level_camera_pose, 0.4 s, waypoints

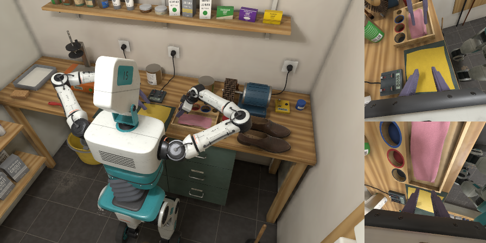R -44 1056 1097, -40 87 30, -30 18 -94, 40. L -250 1055 1166, 50 87 -5, -30 12 -94, 43. Base. Camera 1149, -2 72 69, 100 3 0
R489764524460587530470518406040 L438764541550587495470512406043 B500500500

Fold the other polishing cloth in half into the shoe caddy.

R469767533455588516470502405045 L424770548546588485469500405043
